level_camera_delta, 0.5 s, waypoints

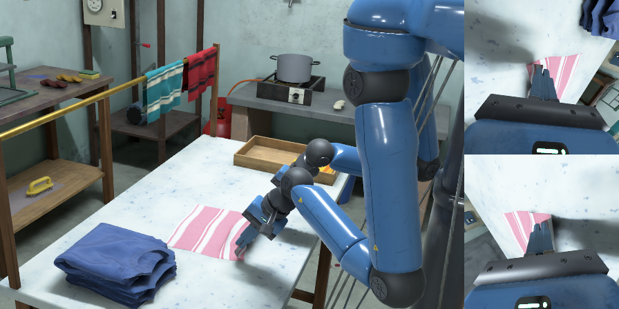R 141 700 1285, -50 84 21, 77 54 -33, 2. L 60 698 1093, -50 84 21, -77 -54 33, 2. Base. Camera 759, 2 39 92, 100 -5 0

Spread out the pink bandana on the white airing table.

R548533480493500485498 L549533480494500485498 B500500500
